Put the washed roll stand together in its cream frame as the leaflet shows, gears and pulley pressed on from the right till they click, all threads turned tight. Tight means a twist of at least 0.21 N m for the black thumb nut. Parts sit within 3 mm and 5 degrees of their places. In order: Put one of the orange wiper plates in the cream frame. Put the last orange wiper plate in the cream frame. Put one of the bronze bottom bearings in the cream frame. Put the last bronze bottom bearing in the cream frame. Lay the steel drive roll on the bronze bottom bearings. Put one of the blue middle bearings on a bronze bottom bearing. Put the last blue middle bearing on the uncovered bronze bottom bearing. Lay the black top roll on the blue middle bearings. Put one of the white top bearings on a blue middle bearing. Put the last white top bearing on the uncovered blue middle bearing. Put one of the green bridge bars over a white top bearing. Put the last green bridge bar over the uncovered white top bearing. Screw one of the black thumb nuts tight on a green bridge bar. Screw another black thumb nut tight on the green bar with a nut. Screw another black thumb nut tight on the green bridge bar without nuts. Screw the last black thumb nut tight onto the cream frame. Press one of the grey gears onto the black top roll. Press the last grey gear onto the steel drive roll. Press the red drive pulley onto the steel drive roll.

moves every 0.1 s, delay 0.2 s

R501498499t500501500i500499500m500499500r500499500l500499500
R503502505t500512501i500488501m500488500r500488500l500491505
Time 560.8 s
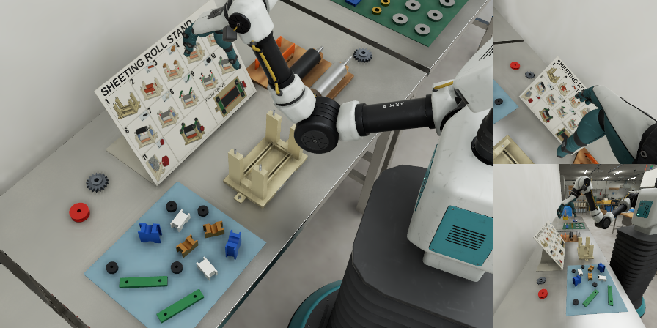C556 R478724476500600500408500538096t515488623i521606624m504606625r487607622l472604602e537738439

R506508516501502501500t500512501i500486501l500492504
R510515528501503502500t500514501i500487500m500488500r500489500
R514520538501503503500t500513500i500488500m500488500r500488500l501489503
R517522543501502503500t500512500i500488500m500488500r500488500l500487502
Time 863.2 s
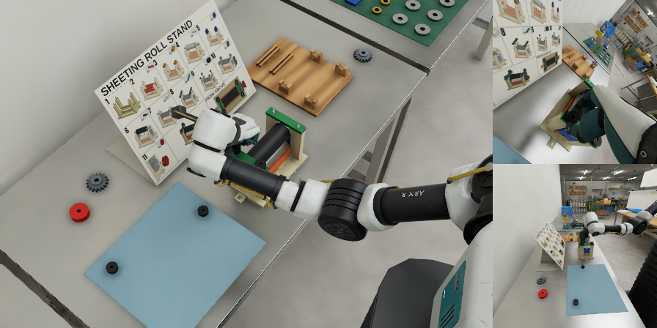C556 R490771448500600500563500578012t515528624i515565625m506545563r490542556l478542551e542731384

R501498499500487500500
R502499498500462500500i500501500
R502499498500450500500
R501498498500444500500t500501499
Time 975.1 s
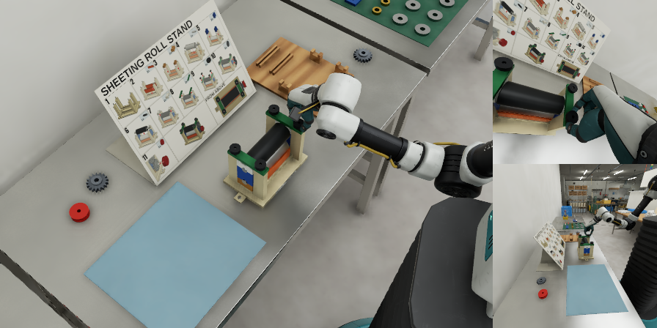C556 R530771467499600499467501594011t515529624i516565625m507545563r490542556l478542551e603752410

R500498499500558499500t500499500i500501500r500499500
R500497499500524499500t500498500i500503500
R500498499500479499500t501497500i500504500
R501498499500449499500
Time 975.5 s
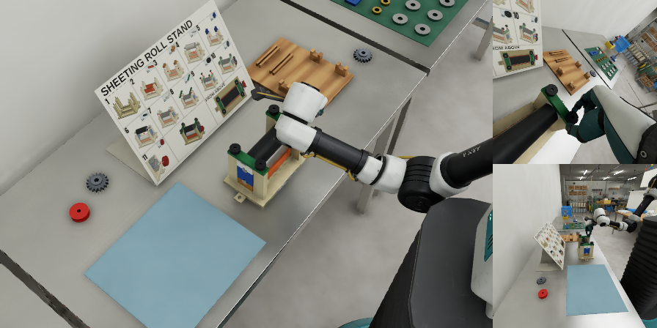C556 R529771468499600500543501590013t514527624i516566625m507545563r490542556l478542551e586747407

R502497499501440500500i500501500
R501498498501439500500i500499500
R500498498500440501500
R499498499500441501500t500499500m500499503r500499502l500499502
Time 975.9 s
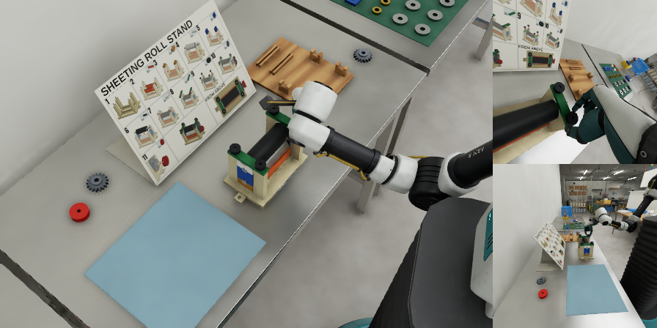C556 R530771468500600500478500597017t516525624i516569625m507545563r490542556l478542551e605752412

R499498499500441501500i500501500m500499507r500499506l500499503
R499499498499442500500i499501500m500498507r500499505l501498506
R500498497499444500500i499501500m500500506
R500498498499446501500m500500505r500500502l500500503
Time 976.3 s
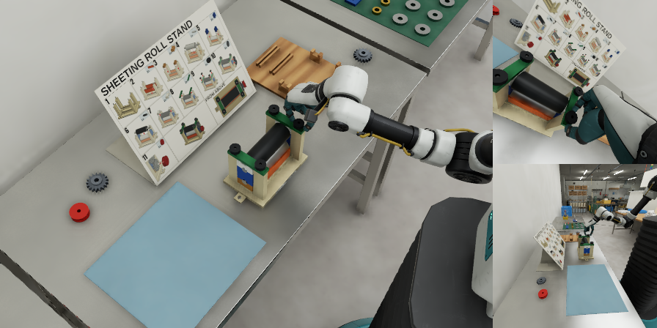C556 R530771468501600501414500551017t516524624i516569625m507543568r490540560l478541553e624743432

R499498499499448501500m500501503r500500502l500500502
R499497500499449501500t499505500i500496500m500501502r500500504l500499503
R499497499499449501500i501500500
R499497499499449501500t500501500i500499500
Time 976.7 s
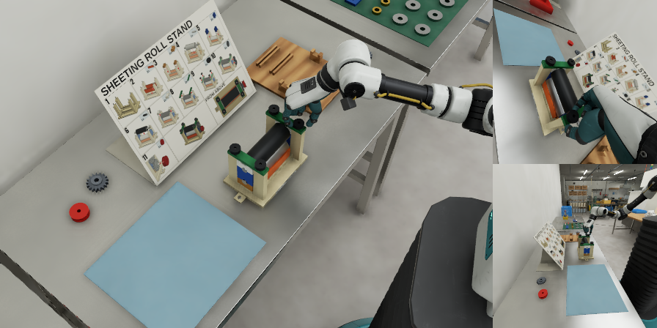C556 R530771468501600501402501479018t515524624i515570625m507543573r490540563l478540558e625732447

R499498499499447500500t501504499i501493499r500501500l501500499
R499497499499443500500t502514496i502484496m500500497r500500497l501500497
R499497497499456500500t502522493i503476492
R500497497499479500500m500500497r500500497l501500497
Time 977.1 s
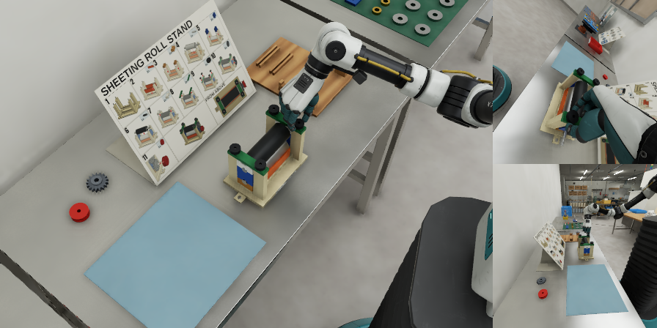C556 R530771468500600501441501420012t515529624i515568625m507544574r490541565l479539559e604730447

Rt501522493i503479493m500500497r500500497l501501497
Rt501521493i503481494m500500497r500500497
Rt501514496i502487497m500500497r500500497l500500498
R500497498500507499500t502508498i502491498m500500497r500500497l500500498
